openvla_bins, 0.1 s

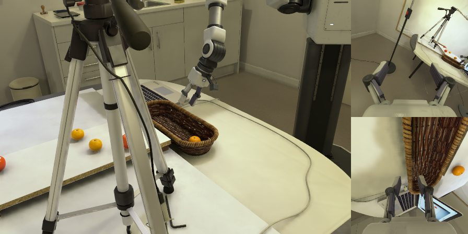R 46 -62 1249, -42 80 42, -78 -9 -62, 42. L 983 -61 972, -74 43 -51, -65 -64 41, 96. Camera 612, -4 -89 -45

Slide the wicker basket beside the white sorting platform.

124 136 132 128 128 128 111 128 128 128 128 128 128 255
